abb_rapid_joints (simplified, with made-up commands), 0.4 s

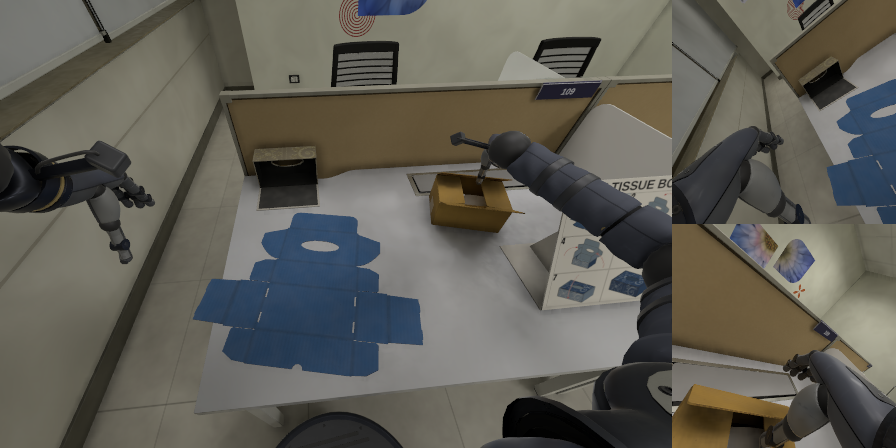R joints 51 63 -50 84 21 -63 69, 645 -554 164, 27 -24 -93, 69 -62 36, 89, tips 15 -5 125, 21 99 125, 4 99 125, -12 100 122, -28 100 105. L joints 70 59 -48 129 64 -98 58, 472 233 289, 0 0 -100, -100 0 0, 96, tips 15 12 123, 21 -106 124, 4 -106 125, -13 -107 122, -28 -104 102. Torso joints 647. Base. Head -12 48. Camera 127 -17 607, 65 -14 -74, -21 -98 0
T_ROB_R: MoveAbsJ [50.9,63.0,-50.2,83.7,20.5,-63.2,68.9], v10, fine, tool0;
T_ROB_R: g_MoveTo 89.5;
T_ROB_R: Set_thumb [15.0,-5.3,124.8];
T_ROB_R: Set_index [21.0,99.0,125.1];
T_ROB_R: Set_middle [4.0,99.4,125.3];
T_ROB_R: Set_ring [-12.4,100.1,121.7];
T_ROB_R: Set_little [-28.1,100.0,104.6];
T_ROB_L: MoveAbsJ [70.3,59.1,-48.2,129.4,63.7,-98.2,58.1], v10, fine, tool0;
T_ROB_L: g_MoveTo 96.0;
T_ROB_L: Set_thumb [15.1,12.0,123.1];
T_ROB_L: Set_index [21.1,-105.7,124.2];
T_ROB_L: Set_middle [4.0,-106.2,125.3];
T_ROB_L: Set_ring [-12.5,-106.9,121.5];
T_ROB_L: Set_little [-28.1,-104.4,102.2];
Set_torso [647.3];
Set_base [0.0,0.0,0.0];
Set_head [-12.3,48.0];

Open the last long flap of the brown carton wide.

T_ROB_R: MoveAbsJ [52.0,58.6,-50.3,76.0,17.6,-59.4,68.0], v80, fine, tool0;
T_ROB_R: g_MoveTo 89.7;
T_ROB_R: Set_thumb [15.1,-5.5,124.7];
T_ROB_R: Set_index [21.1,98.8,125.1];
T_ROB_R: Set_middle [4.0,99.8,125.3];
T_ROB_R: Set_ring [-12.5,100.4,121.7];
Set_head [-12.4,47.9];
